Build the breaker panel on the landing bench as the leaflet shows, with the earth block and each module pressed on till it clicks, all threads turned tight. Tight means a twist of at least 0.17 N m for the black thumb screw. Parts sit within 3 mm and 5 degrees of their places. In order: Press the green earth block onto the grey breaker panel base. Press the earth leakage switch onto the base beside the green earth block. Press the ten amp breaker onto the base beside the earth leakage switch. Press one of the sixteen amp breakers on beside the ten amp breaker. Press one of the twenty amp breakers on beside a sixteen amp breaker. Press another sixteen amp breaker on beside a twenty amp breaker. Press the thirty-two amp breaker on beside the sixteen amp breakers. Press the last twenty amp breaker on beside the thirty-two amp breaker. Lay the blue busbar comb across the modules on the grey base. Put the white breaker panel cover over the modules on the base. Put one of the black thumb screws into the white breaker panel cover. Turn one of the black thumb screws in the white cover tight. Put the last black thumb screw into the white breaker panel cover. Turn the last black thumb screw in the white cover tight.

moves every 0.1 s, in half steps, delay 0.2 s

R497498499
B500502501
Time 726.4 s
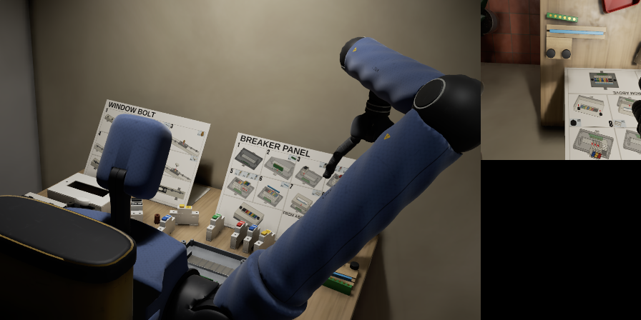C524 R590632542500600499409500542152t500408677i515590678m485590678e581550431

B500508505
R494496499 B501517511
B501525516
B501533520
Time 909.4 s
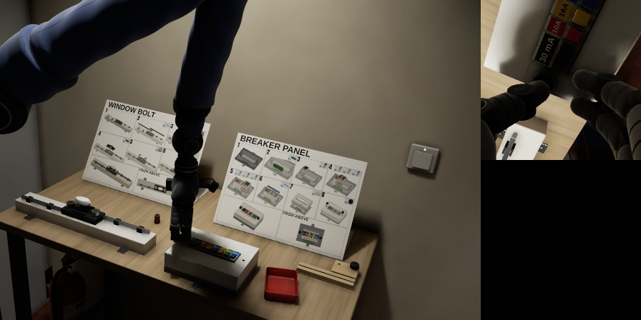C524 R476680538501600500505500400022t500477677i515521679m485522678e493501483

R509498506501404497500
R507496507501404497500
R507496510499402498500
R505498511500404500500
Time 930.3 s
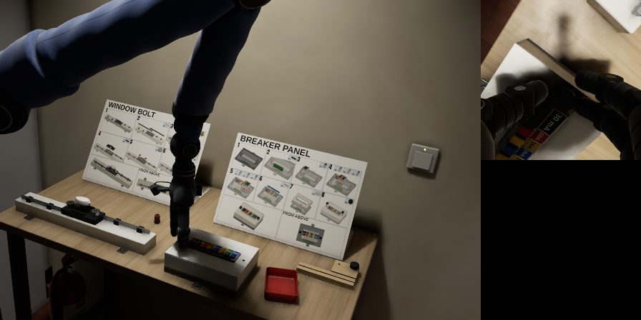C524 R474685541500600500480500598022t500479676i515520678m485526678e499510482

Rt500526488i500479492m500476492
R499498498t500520491i500484494m500477492
Rt500516493i500493498
Rt500518491i500497499m500474490
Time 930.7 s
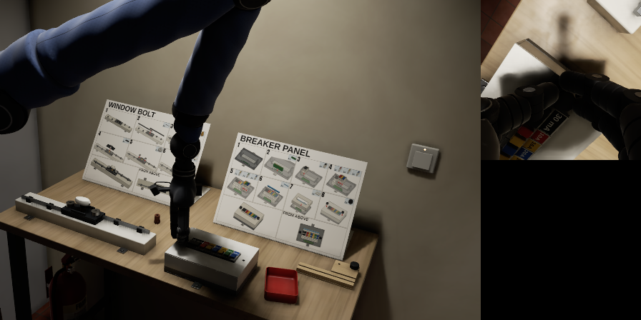C524 R474685541500600500480500598004t500487673i515504672m485524678e500510482

hold
Rt500520491i500496499m500473490
hold
R498498501500508500500
R497500502500524500500t500520490i500496499m500472490
R498500504500534500500
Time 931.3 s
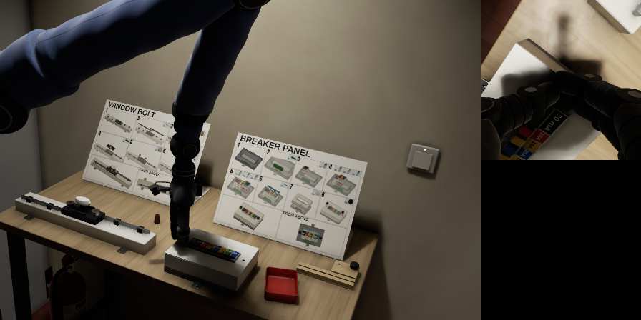C524 R474685541500600500481500598002t500487674i515500671m485524678e499510482

R498500504500538500500
R499500503500538500500t500521490i500496498m500471489
R499500503500538500500
R499500503500540500500
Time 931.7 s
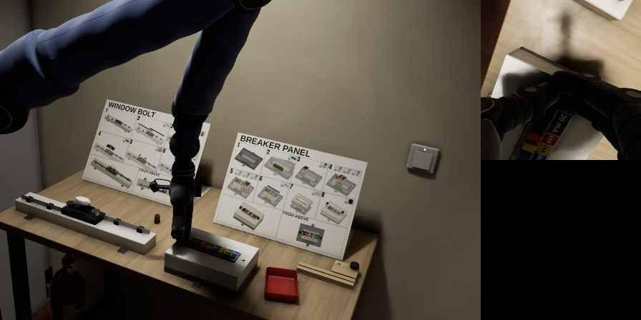C524 R474685542500600500505500600002t500487674i515500672m485524678e500511482

R501500502500540500500
R501500502500534500500t500519491i500497499m500472490
R503500501500524500500
R502500499500518500500
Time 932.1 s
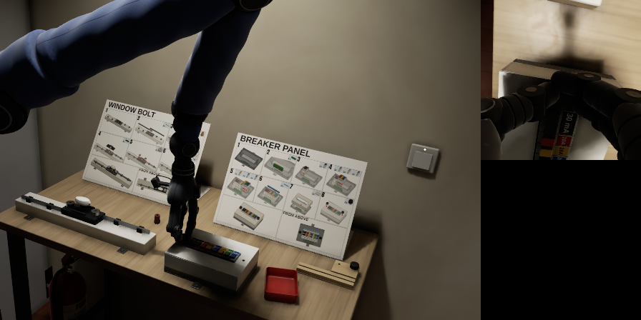C524 R474685542500600500531500595002t500487674i515500672m485524679e500511483

R500502500500514500500t500518491i500499499m500473490
R500502500500514500500t500517492m500474490
R500500500500514500500t500516493i500500499m500475491
R500502500500512500500
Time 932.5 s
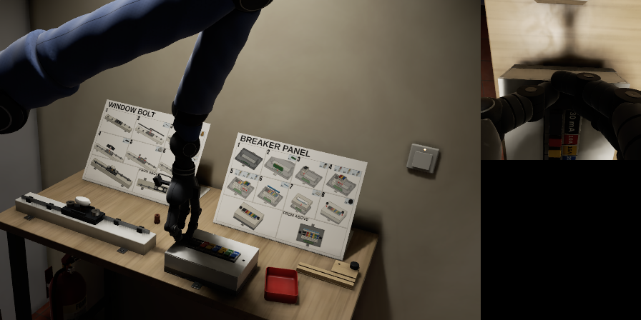C524 R474685543500600500542500591002t500487675i515500672m485524679e500511483

hold
Ri500499500
hold
hold
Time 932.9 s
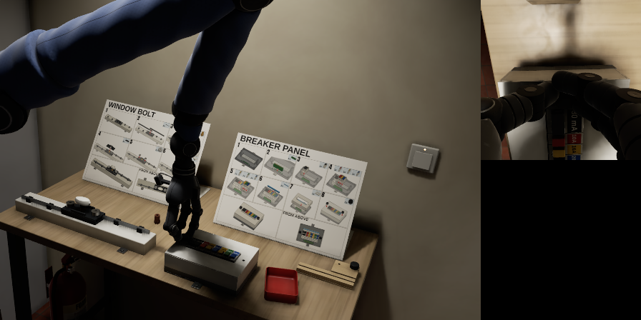C524 R474685543500600500547500588003t500486675i515500672m485524679e500511482

R497498499500500500500
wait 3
R497498499500500500500
hold
hold
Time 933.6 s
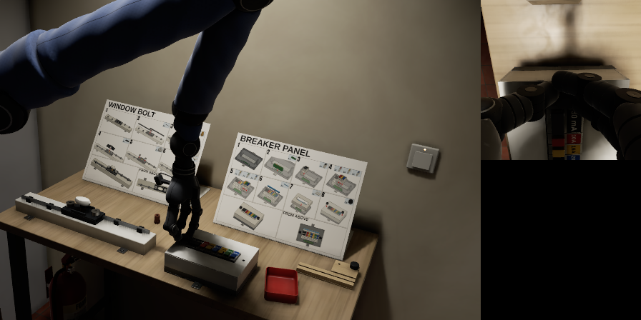C524 R474685543500600500546500589003t500487675i515500672m485524679e500511482

hold
R497498499500500500500
hold
Rm500474490
hold
Rt500513494m500479492
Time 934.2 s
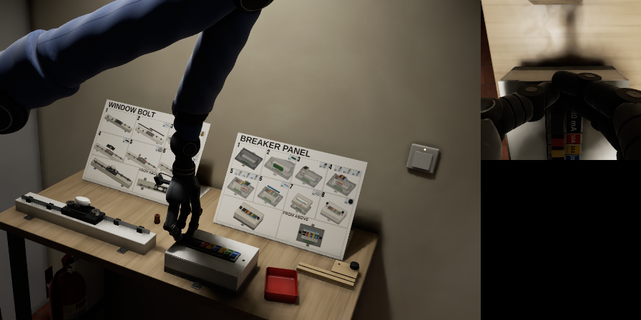C524 R474685543500600500546500589003t500487675i515500672m485524679e500511483

R499500498500496500500t500505498m500492498
R499502498502488499500t500499500i500501500m500501500
R499502498502484499500t500498500i500502500m500502500
R499500498500486500500t500497500i500504500m500503500
R499500498500490500500t500496500i500505501m500504500
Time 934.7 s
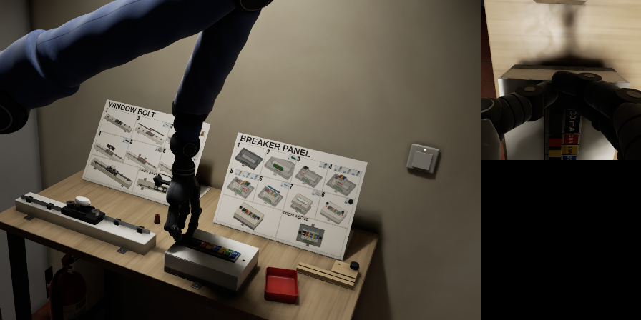C524 R474685542500600500539500592006t500485675i515501672m485526679e500511482

R499498498500494500500t500491500i500516503m500506499
R497494499500496500500t500491501i500518504m500502499
R497490499i500516504m500498499
R497480499t500497501i500509503m500495500
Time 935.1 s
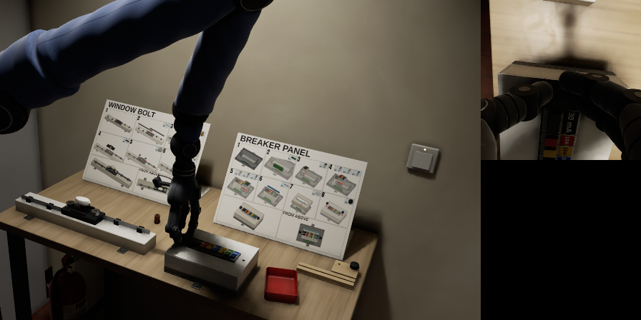C524 R474685542500600500534500594020t500478675i515511674m485530679e500511482

R499472498i500505502
R499478498m500497500
hold
Ri500501500
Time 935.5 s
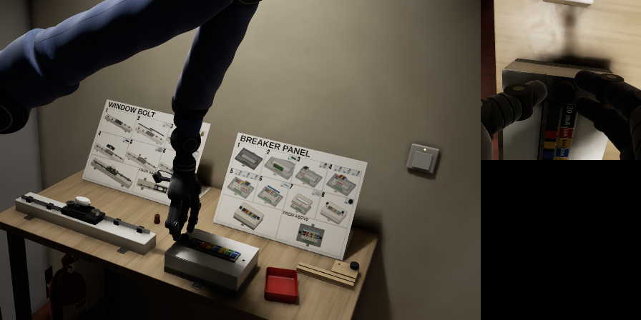C524 R474681542500600500534500594028t500474676i515523678m485526679e498508481

R499498498
Rt500501500i500499500m500498499
R499490498t500502500i500498500m500497499
R502484499t500501500i500499500m500499500
